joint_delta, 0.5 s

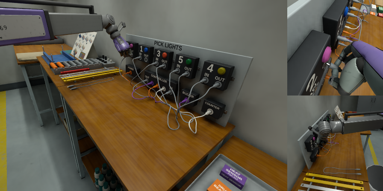R joints -26 92 282 -32 -86 133, 834 258 174, 46 18 -87, -7 -97 -24, 0, tips 17 37 104, 19 57 103, 7 32 70, -8 29 64, -17 31 56. Torso joints 693. Base. Camera 257 -513 390, 61 64 -46, 74 -67 6

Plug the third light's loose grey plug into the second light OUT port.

R501501501500500499500t506525479i505479482m500500500r500500499l501500501 B500500500
